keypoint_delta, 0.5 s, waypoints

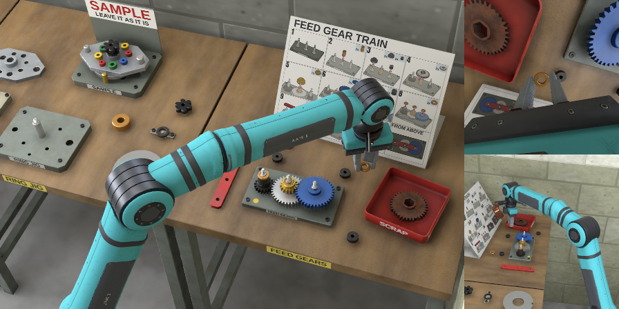R 205 1492 1188, 0 100 0, -99 0 -14, 27. Camera 1565, -6 77 64, 100 8 0

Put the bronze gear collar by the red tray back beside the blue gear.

R414451461493500487509501515
